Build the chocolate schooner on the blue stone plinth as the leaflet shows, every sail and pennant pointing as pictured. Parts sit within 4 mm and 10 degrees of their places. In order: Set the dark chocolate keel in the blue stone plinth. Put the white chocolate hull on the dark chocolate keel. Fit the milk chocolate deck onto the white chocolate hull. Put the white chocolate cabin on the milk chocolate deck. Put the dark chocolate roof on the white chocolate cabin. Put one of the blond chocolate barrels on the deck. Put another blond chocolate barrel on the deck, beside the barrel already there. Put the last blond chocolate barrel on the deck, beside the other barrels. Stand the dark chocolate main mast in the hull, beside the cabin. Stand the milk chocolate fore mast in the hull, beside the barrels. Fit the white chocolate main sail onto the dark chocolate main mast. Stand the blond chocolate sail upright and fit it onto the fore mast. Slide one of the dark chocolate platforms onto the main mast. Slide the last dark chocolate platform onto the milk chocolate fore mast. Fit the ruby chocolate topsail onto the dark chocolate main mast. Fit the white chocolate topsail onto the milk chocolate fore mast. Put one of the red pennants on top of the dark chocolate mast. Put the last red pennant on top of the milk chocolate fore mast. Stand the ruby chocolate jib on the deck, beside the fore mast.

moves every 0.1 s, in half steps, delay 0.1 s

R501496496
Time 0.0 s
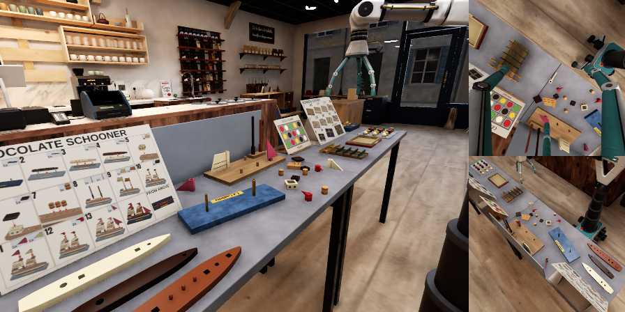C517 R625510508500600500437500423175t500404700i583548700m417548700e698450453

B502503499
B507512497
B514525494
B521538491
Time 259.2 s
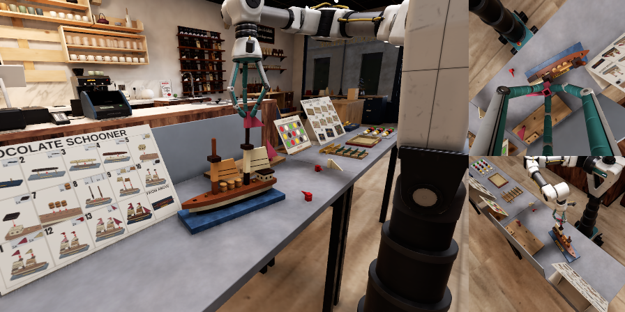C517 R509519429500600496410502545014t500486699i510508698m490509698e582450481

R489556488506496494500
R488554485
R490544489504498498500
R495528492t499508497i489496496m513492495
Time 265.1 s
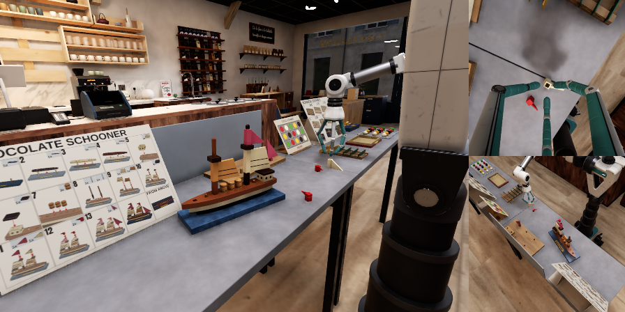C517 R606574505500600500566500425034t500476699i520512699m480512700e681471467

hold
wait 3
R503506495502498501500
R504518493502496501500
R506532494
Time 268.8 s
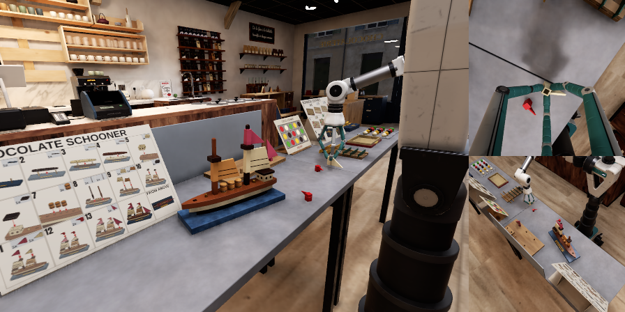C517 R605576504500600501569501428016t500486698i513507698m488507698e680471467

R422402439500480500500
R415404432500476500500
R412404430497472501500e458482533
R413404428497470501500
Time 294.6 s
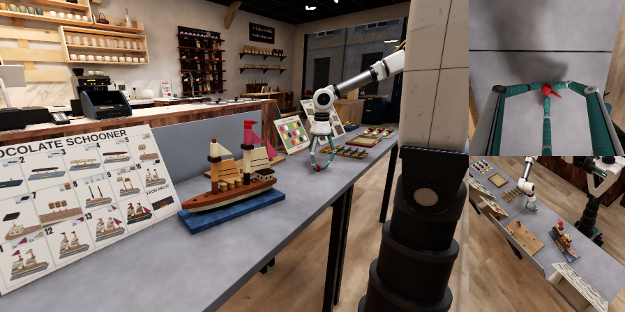C517 R589586495500600500528500404025t500481699i516509699m484509699e667473477

Rt500501500i499499500m502499500
Rt500503501i497499501m503498501
Rt500503501i498499501m502499501
Rt500504500i497498500m504498500
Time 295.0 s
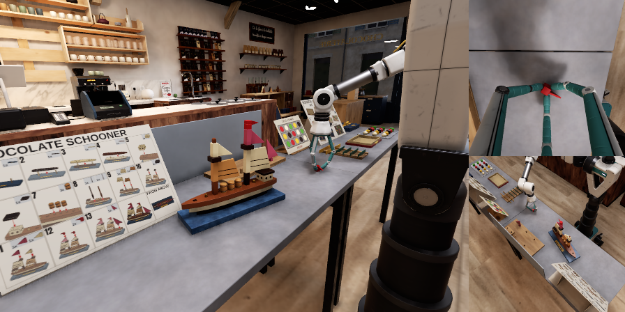C517 R589586495500600500528500404019t500484700i514508700m486508700e667473477

Rt500502499i497498499m504498499
Rt500506498i492495497m509495497
Rt500510496i487492495m513492494
Rt500511496i486492494m514492494
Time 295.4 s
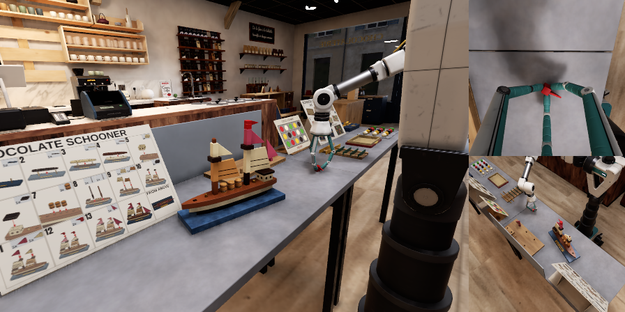C517 R589586495500600500528500404016t500486699i513507699m488507699e667473477

R499494497t500510497i486493495
R499480497t500505499i485495495m514495495
R498460496500498500500i485496495m515496495
R495428492500490500500
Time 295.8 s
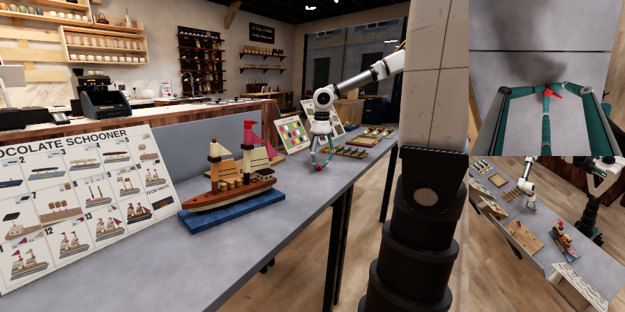C517 R589583495500600500528500404012t500490698i513505699m488505699e667472476

R487400487500482500500i484496495m515497495
R476378478500474500500
R464370468500466500500i485497495m516497495
R448374455500460500500
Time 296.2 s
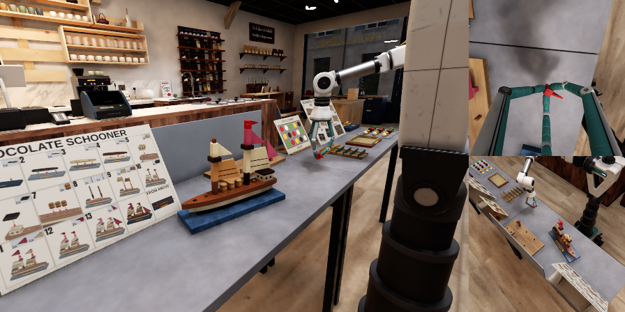C517 R585565492499600500541501409012t500490698i513506699m488505699e670470475

R437382446500458500500t500503499m515497495
R425392436500456500500i485497495m515497495e450474530
R418400432498454499500i484497495e435470535
R412406426498452499500t500502499e421464535
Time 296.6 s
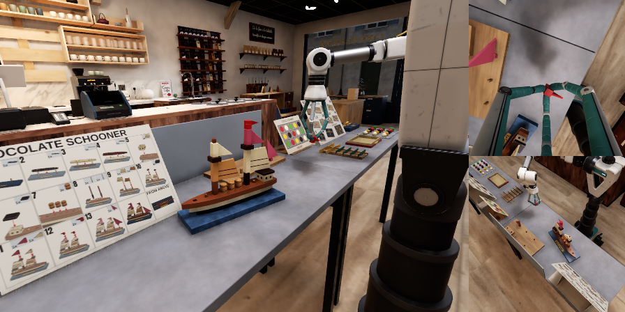C517 R574546482499600500563501422012t500490698i513507699m488506699e662465479

R410408425500450500500m516498495e417464535
R410408425499450502500i484497495e413458530
R410408425499448502500e412458527
R410414422499448502500t500501500
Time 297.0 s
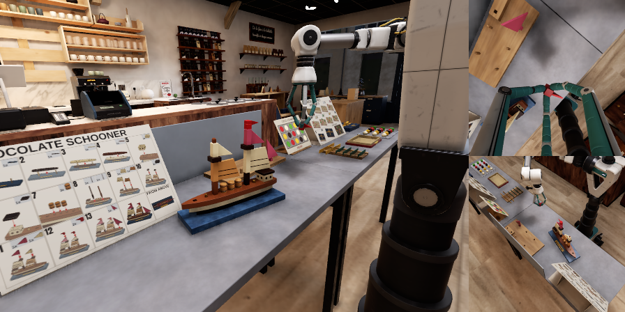C517 R558531470499600500583501444012t500490698i513507699m488506699e646458485

R408418421499446502500i484498495m516498495
R403428418499444502500
R400434416499444502500
R396446413501444503500t500501500e378460499
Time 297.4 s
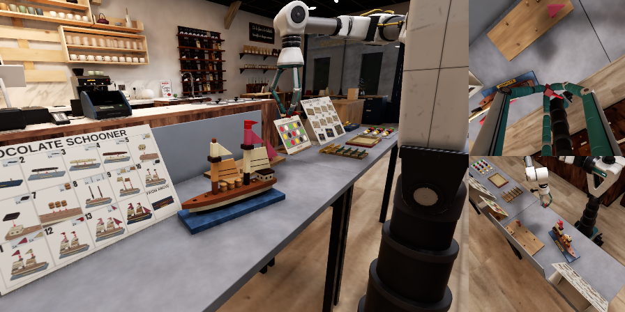C517 R540517455498600499598501478012t500490698i513507699m488506699e625451488

R394456410501444503500
R390468407501446503500
R389478406501448503500
R389488406501450503500
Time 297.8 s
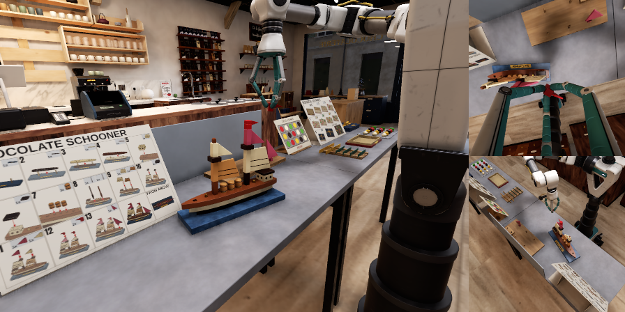C517 R523512442498600499600502506013t500490698i513507699m488506699e601445485

R389496406501452503500
R390502405501456503500e377494455
R389504406500458504500
R396506411500464504500
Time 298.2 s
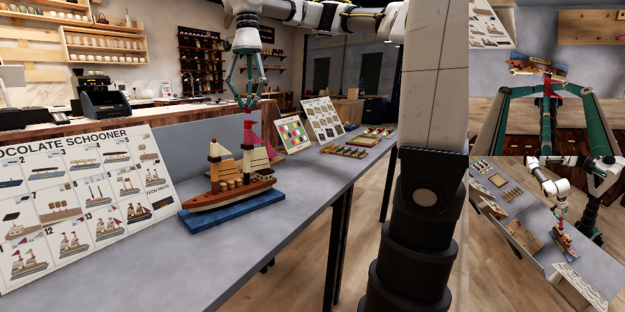C517 R504512426498600498594503533013t500490698i513507699m488506699e578444477

R405506419500468504500
R424514433501474503500
R444524450501480503500
R464534468501484503500
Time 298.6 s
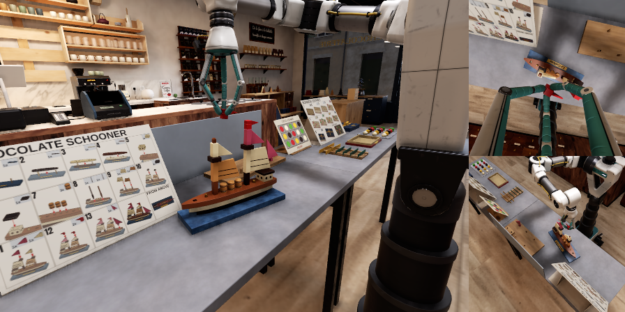C517 R489514414497600498587504549013t500490698i513507699m488506699e563445469

R478540479501488503500
R489536488501490503500
R495530492
R499518497
